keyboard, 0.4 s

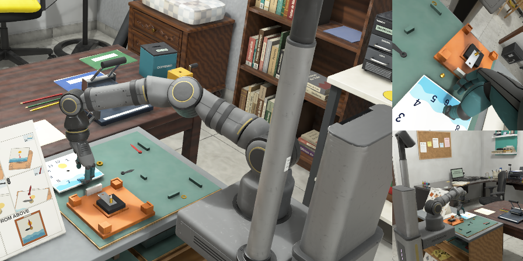R -228 919 1327, -22 92 31, 54 38 -75, 35, tips 13 15 104, 18 63 105, 3 63 105. Base. Camera 974, 5 49 87, 99 -10 0

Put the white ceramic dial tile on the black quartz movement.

> f3 x1
